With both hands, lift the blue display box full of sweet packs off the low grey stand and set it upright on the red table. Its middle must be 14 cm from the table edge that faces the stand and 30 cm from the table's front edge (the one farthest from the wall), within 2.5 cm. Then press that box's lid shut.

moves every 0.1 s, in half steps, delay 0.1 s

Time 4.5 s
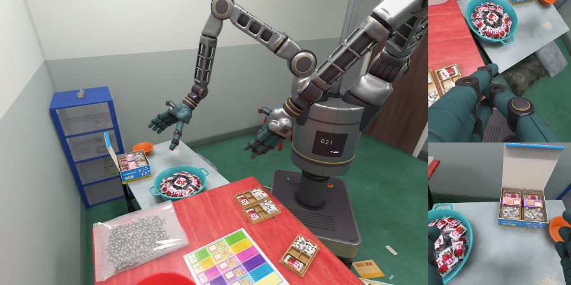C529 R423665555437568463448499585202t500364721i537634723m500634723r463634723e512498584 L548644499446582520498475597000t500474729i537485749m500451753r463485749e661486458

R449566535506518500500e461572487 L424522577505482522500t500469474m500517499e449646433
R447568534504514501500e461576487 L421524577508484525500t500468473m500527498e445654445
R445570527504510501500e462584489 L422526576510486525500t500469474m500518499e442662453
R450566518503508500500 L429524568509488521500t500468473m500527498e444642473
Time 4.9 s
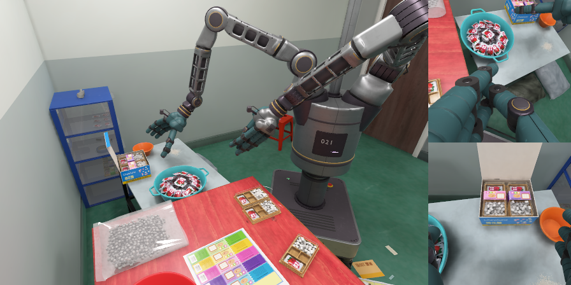C529 R412680563434570472458496590202t500364721i537634723m500634723r463634723e505512583 L530649514434575512489475596000t500474729i537485749m500451753r463485749e649510447

R457558510 L439520559507492514500t500469474m500517499
R468544504 L454516548t500468473m500526498
R477530499 L464512535503500505500t500469474m500517499
R488514495 L480506520t500468473m500527498
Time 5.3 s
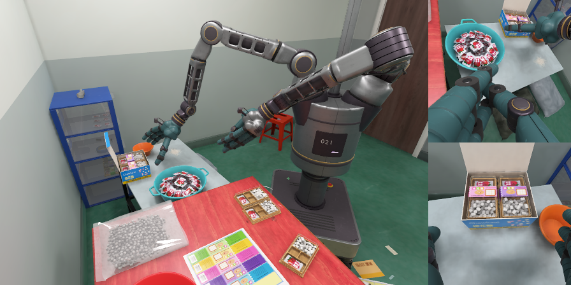C529 R403694566434571474460496592202t500364721i537634723m500634723r463634723e500526583 L516653527427568510485470594000t500474729i537485749m500451753r463485749e637529448

R495502496 Lt500469474m500517499
L506500500t500468473m500526498
L506500500t500469474m500517499
Lt500468473m500527498
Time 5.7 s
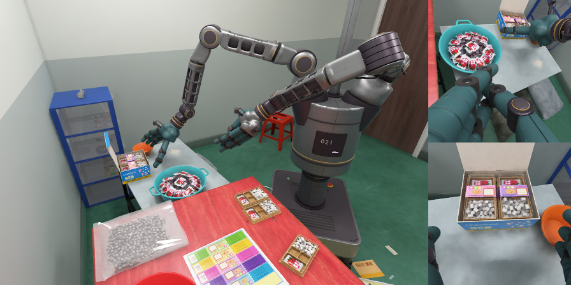C529 R401696565434571475461496592202t500364721i537634723m500634723r463634723e499529582 L513654529426567511486469594000t500474729i537485749m500451753r463485749e634532448

Lt500469474m500517499
Lt500468473m500527498
R502492501 L506494500t500469474m500517499
Lt500468473m500527498
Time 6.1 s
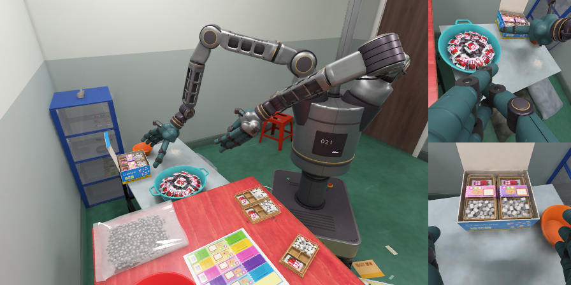C529 R401696565434571475461495592202t500364721i537634723m500634723r463634723e498529582 L513655529426567511486469594000t500474729i537485749m500451753r463485749e634533448

R502492501 Lt500469474m500517499
Lt500468473m500527498
Lt500469474m500518499
R500496500t500503502i500497502m500497502r500497502 Lt500468473m500527498
R493494496501500498500t500505504i500495504m500495504r500495504 Lt500469474m500517499
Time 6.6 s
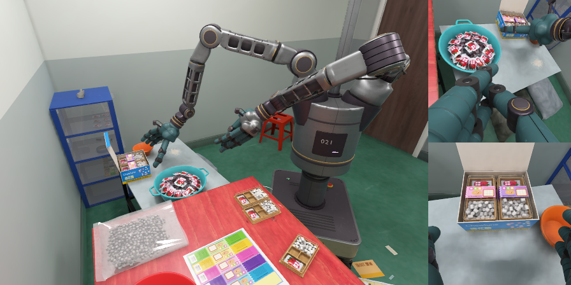C529 R401696565434571475461495592202t500364721i537634724m500634724r463634724e499529582 L514654529426567511486469594000t500474729i537485749m500451753r463485749e635533448

R479494490502498494500 Lt500468473m500527498
R462492480503498487500t500504503i500495503m500495503r500495503 Lt500469474m500518499
R453494478504498483500t500505504i500495504m500495504r500495504 Lt500468473m500527498
R460492479504498483500t500501500i500499500m500499500r500499500e502518538 Lt500469474m500517499
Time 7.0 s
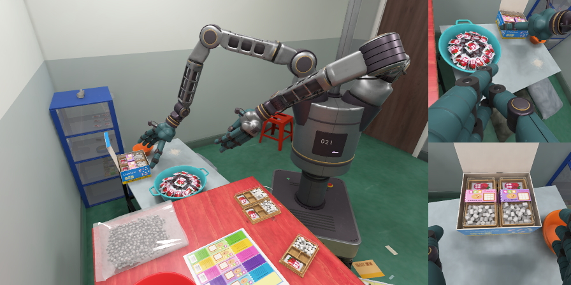C529 R395696562438575475459497591202t500368724i537628727m500628727r463628727e499529582 L514654529426567511486469594000t500474729i537485749m500451753r463485749e635533448

R472492487506498487500t500506503i500497501m500497501r500497501e504520551 Lt500468473m500527498
R481496489503498490500t500503502i500497502m500497502r500497502e506536573 Lt500469474m500518499
R479494487502498491500t500506503i500497502m500497502r500497502 Lt500468473m500527498
R479496490502498491500t500513505i500493503m500493503r500493503 Lt500469474m500518499
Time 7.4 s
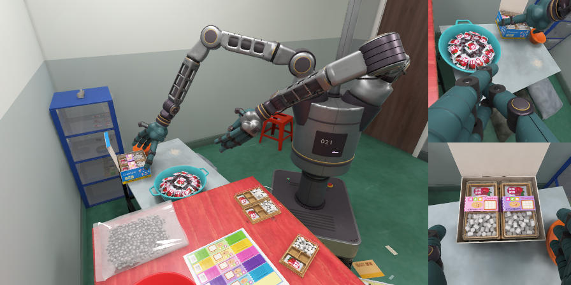C529 R389696559447582478458497591202t500372727i537625729m500625729r463625729e499532591 L514654529426567511486469594000t500474729i537485749m500451753r463485749e635533448

R474488491502498491500t500500501i500499500m500499500r500499500e515586608 Lt500468473m500527498
R459494489503498487500t500503502i500498501m500498501r500498501e513614590 Lt500469474m500518499
R444500486503498484500t500506502i500497501m500497501r500497501e497634540 L502498501t500468473m500527498
R448518474499496486500t500497498i500502500m500502500r500502500e487624491 Lt500469474m500518499
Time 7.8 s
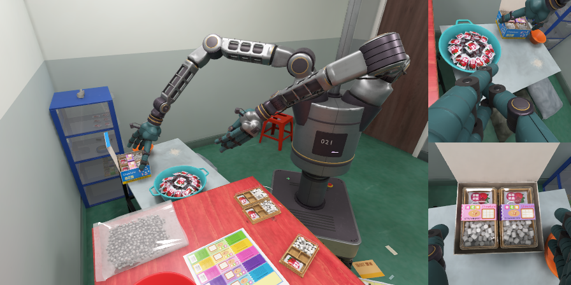C529 R382695556454587481457497590202t500377730i537622731m500622731r463622731e501545607 L514654529426567511486469594000t500474729i537485749m500451753r463485749e635533448

R460536479 Lt500468473m500527498
R471536485497500503500 Lt500469474m500518499
R480530486 Lt500468473m500527498
R489520488 Lt500469474m500518499
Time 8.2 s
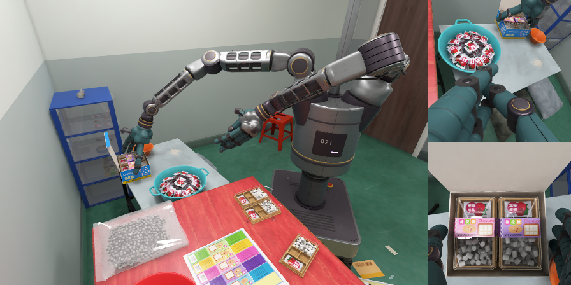C529 R374702554461590480456501590202t500374728i537624731m500624731r463624731e499565604 L513655529426567511486469594000t500474729i537485749m500451753r463485749e635533448

R495516490 L503496500t500469473m500527498
R497506495 Lt500470474m500518499
Lt500468473m500527498
Lt500470474m500518499
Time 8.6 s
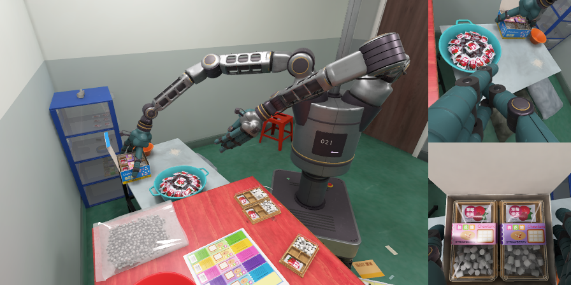C529 R372706552459589480456500590202t500374728i537624730m500624730r463624730e499570602 L514654529426567511486469594000t500473728i537485749m500450753r463485749e635533448

R503496500 Lt500469473m500527498
R503496500500500500500 Lt500470474m500518499
Lt500469473m500528498
Rt500506504i500494503m500494503r500494503 Lt500470475m500518499
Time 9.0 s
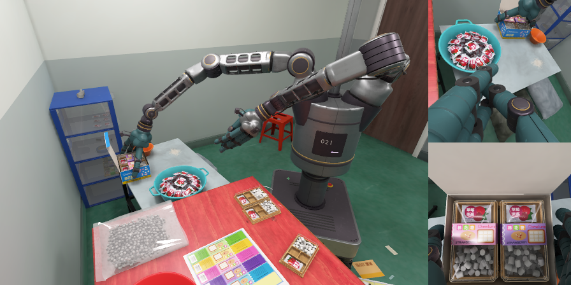C529 R372706552459589480456500590202t500374728i537624730m500624730r463624730e499570601 L513655529426567511486469594000t500473728i537485749m500450753r463485749e635533448

Rt500512504i500489504m500489504r500489504 Lt500469473m500528498
Rt500513504i500488504m500488504r500488504 Lt500470475m500517499
Rt500499499i500490502m500490502r500502499 Lt500469474m500528498
Rt500491497i500490501m500490501 Lt500470475m500517499
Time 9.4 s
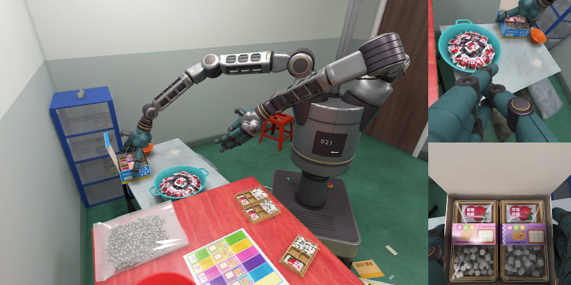C529 R372706552459589480456500590202t500382731i537614734m500614734r463618733e499570601 L513654529426567511486469594000t500473728i537485749m500450753r463485749e635533448

Ri500488500m500488500 Lt500469474m500528498
Rt500501501i500500501m500502500r500489504 Lt500470475m500517499
Rt500511504i500501501m500504500r500486505 Lt500469474m500528498
Rt500518507i500500502m500503501r500485505 Lt500470475m500517499
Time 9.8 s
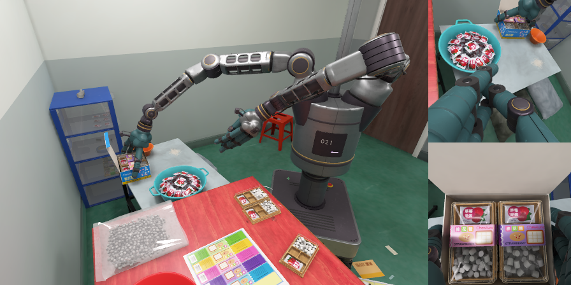C529 R372706552459589480456500590202t500373728i537607735m500608735r463618733e499570601 L513655529426567511486469594000t500473728i537485749m500450753r463485749e635533448

Ri500496502m500494503r500492503 Lt500469474m500528498
Rt500517507i500491501m500488502r500487502 Lt500470475m500518499
Rm500490501 Lt500469474m500528498
Rt500515506 Lt500470475m500518499
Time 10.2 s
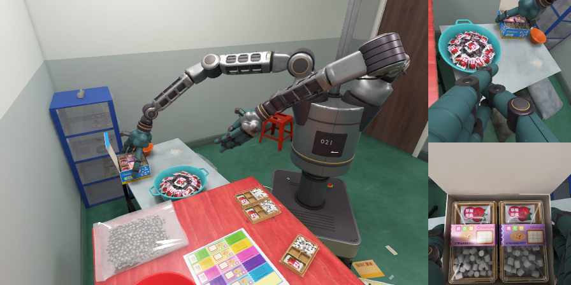C529 R372706552459589480456500590199t500379730i537606736m500606736r463612734e499570601 L513654529426567511486469594000t500473728i537485749m500450753r463485749e635533448

Rm500494501r500493502 Lt500469474m500528498
Lt500470475m500518499
Lt500469474m500528498
Lt500470475m500518499
R503492503 Lt500469474m500528498
Lt500470475m500518499
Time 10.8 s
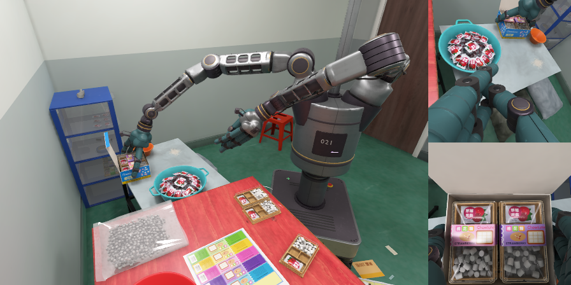C529 R372706552459589479456501590199t500379731i537607735m500606735r463611733e499570602 L513655529426567511486469594000t500473728i537485749m500450753r463485749e635533448

R503492503 Lt500469474m500528498
Lt500470475m500518499
Lt500469474m500528498
Lt500470475m500518499
R513492498 Lt500469474m500528498
R524494497i500491502m500493502r500494502 Lt500470475m500518499
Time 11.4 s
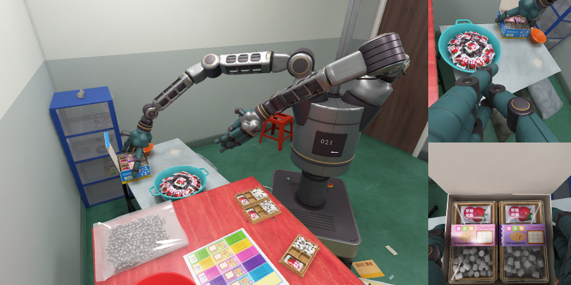C529 R372706552459589480456500590199t500379731i537607735m500606735r463611733e499570602 L513655529426567511486469594000t500473728i537485749m500450753r463485749e635533448

R541494495 Lt500469474m500528498
R554494499 Lt500470475m500518499
R568494503 Lt500469474m500528498
R575494511 Lt500470475m500518499
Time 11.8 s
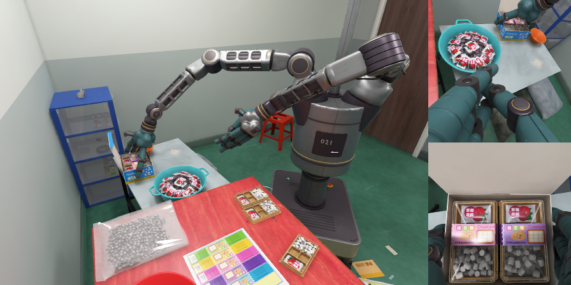C529 R379706551458589480456500590199t500380731i537607735m500607735r463611733e499562605 L513655529426567511486469594000t500473728i537485749m500450753r463485749e635533448

R578494522 Lt500469474m500528498
R576496531 Lt500470475m500518499
R574496537 Lt500469474m500528498
R571496537 Lt500470475m500518499
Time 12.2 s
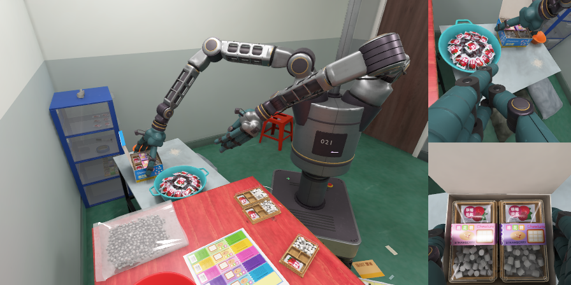C529 R394706555458588480457500590199t500380731i537607735m500607735r463611733e501547607 L513655529426567511486469594000t500473728i537485749m500450753r463485749e635533448

R567496542 L503496500t500469474m500528498
R566496543 Lt500470475m500518499
R563496549 Lt500469474m500528498
R562496548 Lt500470475m500518499
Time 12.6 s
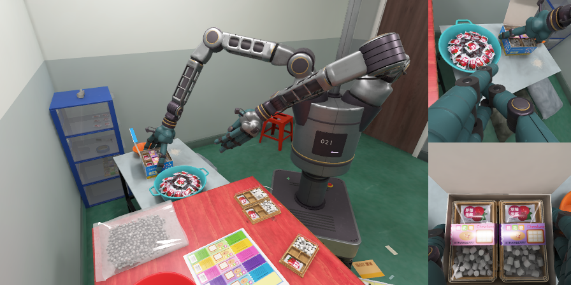C529 R407705564458588479456500590199t500380731i537607735m500607735r463611733e502535605 L513655529426567511486469594000t500473728i537485749m500450753r463485749e635533448

R562496553 Lt500469474m500528498
R564498552e504482498 Lt500470475m500518499
R556498551e507488511 Lt500469474m500528498
R547498540i500490502m500492502r500494502e505496515 Lt500470475m500518499
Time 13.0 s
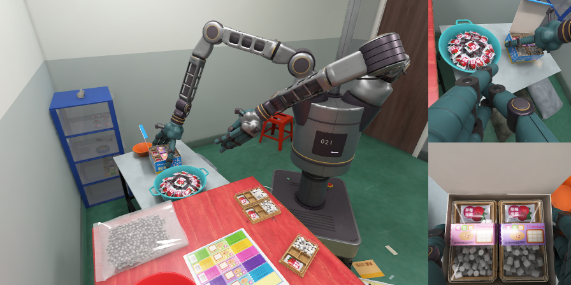C529 R418705576458588480456500590199t500380731i537607735m500607735r463611733e503526598 L513655529426567511486469594000t500473728i537485749m500450753r463485749e635533448

R538498530e506500518 Lt500469474m500528498
R529498522e504502517 Lt500470475m500518499
R514494512e502504513 Lt500469474m500528498
R507494504e501506508 Lt500470475m500518499
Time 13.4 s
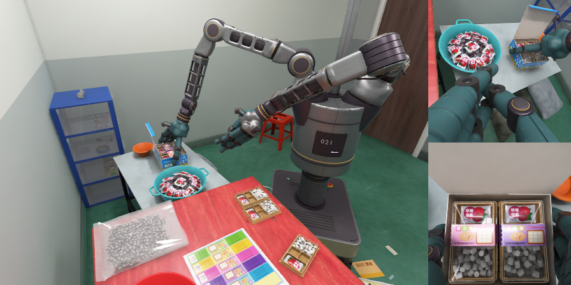C529 R426705583458589480456500590199t500380731i537607735m500607735r463611733e504524600 L514655529426567511486469594000t500473728i537485749m500450753r463485749e635533448

Re499508507 Lt500469474m500528498
Lt500470475m500518499
R503496500t500511505i500491503m500493502r500496502 Lt500469474m500528498
R503498500t500504502i500497501m500498501r500498501 Lt500470475m500518499
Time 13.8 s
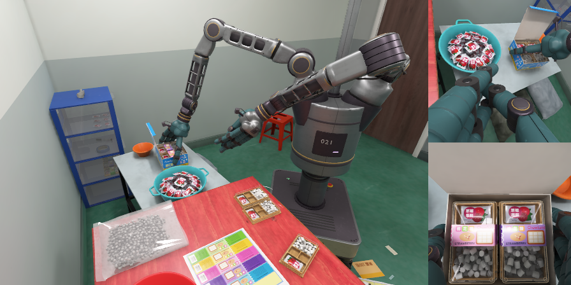C529 R426705583459589480456500590199t500380731i537607735m500607735r463611733e504524600 L513654529426567511486469594000t500473728i537485749m500450753r463485749e635533448

R504498501t500499500i500501500m500501500r500501500 L500498503t500469474m500528498
R507488504i500501500m500501500 L491500511t500470475m500518499
R513474506t500499500i500502500m500502500r500501500 L479504521t500469474m500528498
R522452511t500499500i500502500m500502500r500501500 L463510537t500470475m500518499
